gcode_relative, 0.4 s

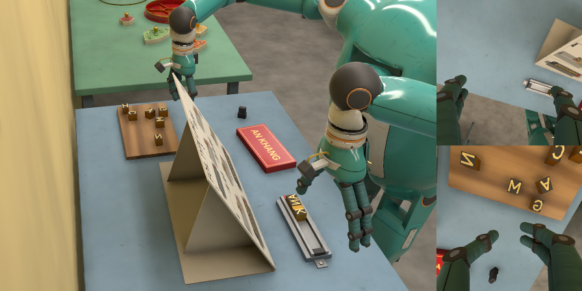R 423 -392 89, -1 0 -100, 7 -100 0, 33, tips 0 -25 146, 12 25 147, -12 24 147. L 516 323 255, 0 0 -100, 0 -100 0, 126, tips 0 75 145, 12 -74 147, -12 -74 147. Base. Camera 1024 789 836, -43 -70 -57, -86 50 3

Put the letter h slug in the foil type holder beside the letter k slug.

T1 G91 G1 X75.5 Y-78.5 Z-7.1 A0.1 B0.1 C-14.5 S32.5
